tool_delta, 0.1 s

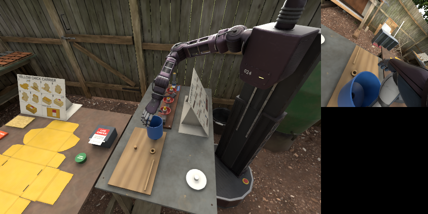R -47 572 568, 0 100 0, -57 0 -82, 81, tips 12 -25 95, 18 104 95, 4 105 96, -10 105 92, -24 101 75. Base. Camera 758, -2 65 76, 100 3 0

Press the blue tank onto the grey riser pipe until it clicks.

R500499501500500500500t500500500i500500500m500500500r500500500l500500500 B500500500
